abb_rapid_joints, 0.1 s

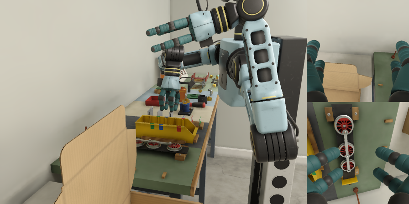R joints 76 7 -75 112 75 -95 22, 326 102 1039, 8 24 -97, 19 95 25, 47, tips 19 -31 115, 19 32 115, -19 32 115, -19 -31 115. L joints -3 57 79 140 -90 95 -76, 338 400 1325, 95 -8 -29, -10 -99 -4, 112, tips 19 66 131, 19 -66 131, -19 -66 131, -19 66 131. Torso joints 736. Base. Camera 289 1081 1366, 9 -95 -28, -100 -9 -1
T_ROB_R: MoveAbsJ [76.5,7.2,-74.8,112.2,74.7,-94.7,22.3], vmax, fine, tool0;
T_ROB_R: g_MoveTo 46.9;
T_ROB_R: Set_thumb [18.5,-31.4,115.1];
T_ROB_R: Set_index [18.6,31.7,115.3];
T_ROB_R: Set_middle [-18.6,31.6,115.3];
T_ROB_R: Set_ring [-18.6,-31.3,115.2];
T_ROB_L: MoveAbsJ [-2.7,56.8,78.7,140.3,-90.0,95.0,-75.6], vmax, fine, tool0;
T_ROB_L: g_MoveTo 111.7;
T_ROB_L: Set_thumb [18.6,66.1,131.0];
T_ROB_L: Set_index [18.6,-66.2,131.0];
T_ROB_L: Set_middle [-18.6,-66.2,131.0];
T_ROB_L: Set_ring [-18.6,66.2,131.0];
Set_torso [735.6];
Set_base [0.0,0.0,0.0];

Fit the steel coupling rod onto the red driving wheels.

T_ROB_R: MoveAbsJ [76.7,5.8,-72.7,118.9,74.3,-94.6,29.7], vmax, fine, tool0;
T_ROB_R: g_MoveTo 46.8;
T_ROB_R: Set_thumb [18.5,-31.8,115.1];
T_ROB_R: Set_index [18.6,32.0,115.4];
T_ROB_R: Set_middle [-18.6,32.0,115.3];
T_ROB_R: Set_ring [-18.6,-31.4,115.1];
T_ROB_L: MoveAbsJ [-2.7,56.9,78.7,140.3,-90.0,95.0,-75.5], vmax, fine, tool0;
Set_base [-0.2,-0.2,0.0];
